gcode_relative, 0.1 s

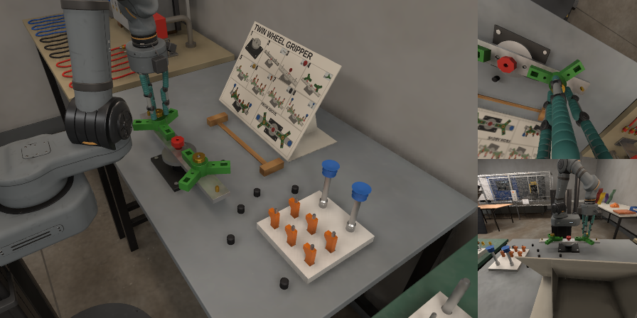R 411 190 981, 1 0 -100, -91 41 -1, 30. Base. Camera 106 -686 1523, 43 65 -63, 83 -56 0

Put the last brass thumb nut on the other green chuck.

G91 G1 X0.0 Y0.0 Z0.0 A0.3 B0.0 C-6.0 S17.8
